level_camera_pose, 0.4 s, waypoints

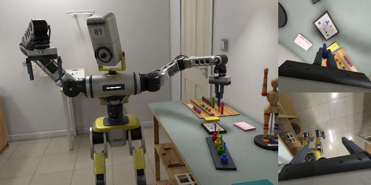R -414 162 1009, 0 100 0, -99 0 -13, 110. L 444 376 1310, 0 100 1, -72 -1 69, 15. Base. Camera 559, -1 24 97, 100 5 0
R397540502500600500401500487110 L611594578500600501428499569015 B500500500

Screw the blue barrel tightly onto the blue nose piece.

L601592540500600500432500573008
